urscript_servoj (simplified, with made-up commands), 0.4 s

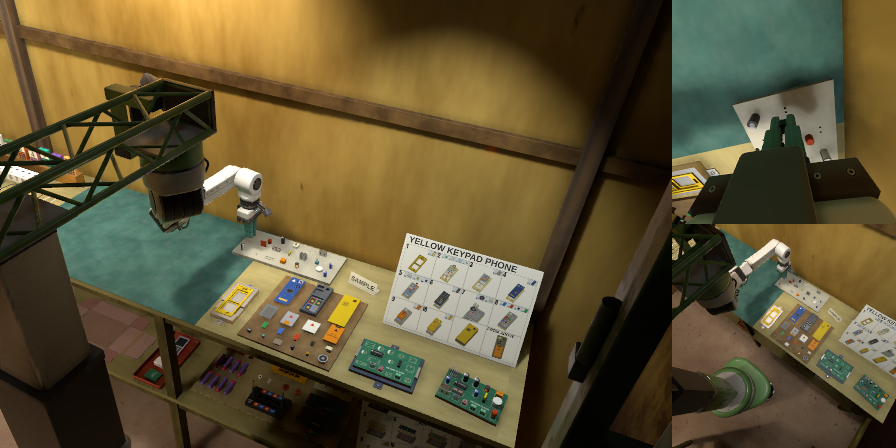R joints -55 48 69 69 -44 -91 -94, 847 143 908, 0 0 -100, 100 -3 0, 9. Torso joints 592. Base. Camera -507 -770 2084, 76 32 -57, 43 -90 7
servoj([-0.9575, 0.8407, 1.2037, 1.2065, -0.7641, -1.5815, -1.6473])
rq_move(231)
set_torso([0.592])
set_base([0.000, 0.000, 0.0000])

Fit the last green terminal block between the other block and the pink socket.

servoj([-0.9931, 0.8255, 1.2880, 1.4527, -0.7876, -1.6930, -1.5240])
rq_move(238)
set_base([0.000, 0.000, 0.0004])
